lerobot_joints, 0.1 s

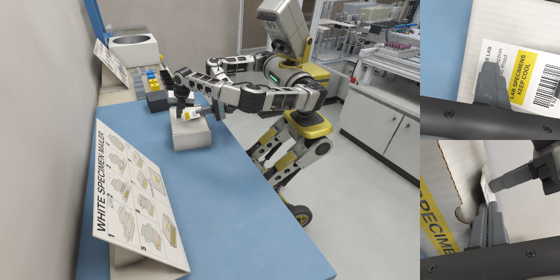R joints 91 6 -108 115 7 -107 20, 478 28 874, 99 -1 -13, 13 0 99, 0. L joints 102 18 -94 67 -76 75 -43, 569 30 875, 17 -28 -94, -98 0 -18, 0. Torso joints 237. Base. Camera 593 960 1399, -14 -80 -59, -98 19 -3
{"right_j1.pos": 90.6, "right_j2.pos": 6.1, "right_j3.pos": -108.3, "right_j4.pos": 115.1, "right_j5.pos": 6.5, "right_j6.pos": -107.0, "right_j7.pos": 20.2, "right_grip.pos": 0, "left_j1.pos": 102.0, "left_j2.pos": 17.7, "left_j3.pos": -94.5, "left_j4.pos": 67.2, "left_j5.pos": -75.8, "left_j6.pos": 74.9, "left_j7.pos": -42.7, "left_grip.pos": 0, "t1.pos": 237.0, "forward.pos": 0.0, "left.pos": 0.0, "turn_left.pos": 0.0}

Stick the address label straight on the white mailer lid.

{"right_j1.pos": 90.7, "right_j2.pos": 6.1, "right_j3.pos": -108.2, "right_j4.pos": 115.1, "right_j5.pos": 6.6, "right_j6.pos": -107.0, "right_j7.pos": 20.1, "right_grip.pos": 14, "left_j1.pos": 101.5, "left_j2.pos": 17.5, "left_j3.pos": -94.8, "left_j4.pos": 66.9, "left_j5.pos": -75.8, "left_j6.pos": 74.8, "left_j7.pos": -42.9, "left_grip.pos": 0, "t1.pos": 236.5, "forward.pos": 0.2, "left.pos": -0.1, "turn_left.pos": 0.0}
